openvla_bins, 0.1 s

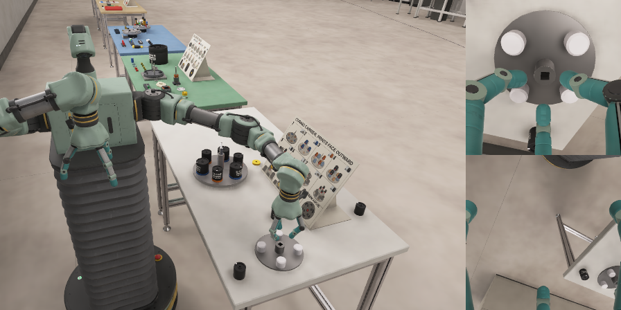R -385 42 948, -5 85 52, 93 -15 35, 142, tips 0 -82 147, 71 41 147, -71 41 147. L 163 254 1109, -5 85 52, 95 19 -23, 42, tips 0 29 146, 25 -14 146, -25 -15 146. Base. Camera 866, 5 -86 -52

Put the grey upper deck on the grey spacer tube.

128 128 128 128 128 128 255 128 128 128 128 128 128 128 128 128 127 135 130 128 128 128 75 128 128 128 128 128 128 128 128 128 128 128 128
